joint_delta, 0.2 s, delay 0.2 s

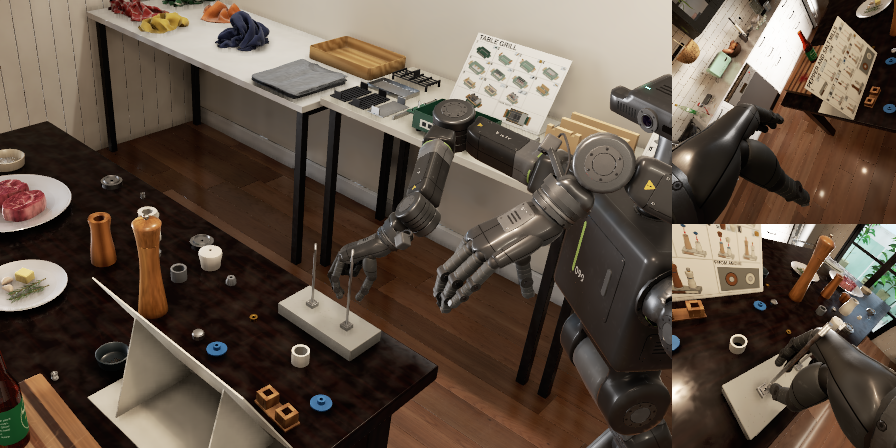R joints 99 57 -112 123 42 -66 104, 469 -214 123, 13 18 -98, 94 -33 6, 24, tips 15 27 124, 24 66 125, 6 66 125, -10 41 66, -22 39 60. L joints -4 136 37 100 121 -73 35, 398 278 491, 0 0 -100, -100 0 0, 96, tips 15 12 123, 21 -106 124, 4 -106 125, -13 -107 122, -28 -104 102. Torso joints 379. Base. Camera 739 1015 1056, -16 -84 -52, -99 14 7

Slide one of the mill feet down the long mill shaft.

R499497500498499500501501t500500500i500500500m500501500r500500500l500500500 B500500500
